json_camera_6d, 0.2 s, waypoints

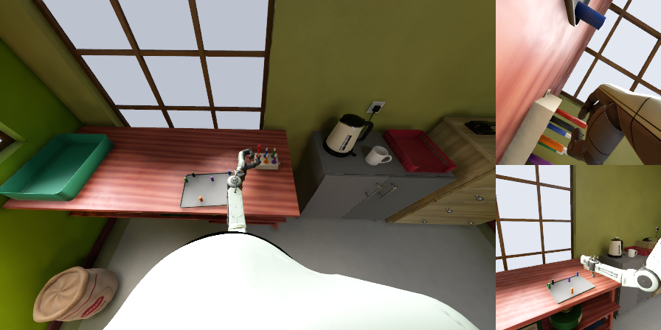R 54 -54 992, 83 -34 44, -54 -69 48, 10, tips 23 35 128, 24 78 130, 8 52 89, -13 48 80. Camera 1650, 0 -62 -79
{"arm": {"position": [0.054, -0.054, 0.992], "rotation": [-0.138, 0.640, 0.756, -0.541, -0.688, 0.484], "gripper": 0.010, "thumb": [0.023, 0.035, 0.128], "index": [0.024, 0.078, 0.130], "middle": [0.008, 0.052, 0.089], "ring": [-0.013, 0.048, 0.080]}}

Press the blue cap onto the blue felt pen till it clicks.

{"arm": {"position": [0.040, -0.051, 0.983], "rotation": [-0.232, 0.655, 0.719, -0.513, -0.710, 0.481], "gripper": 0.010, "thumb": [0.023, 0.035, 0.128], "index": [0.024, 0.078, 0.130], "middle": [0.008, 0.052, 0.089], "ring": [-0.013, 0.048, 0.079]}}
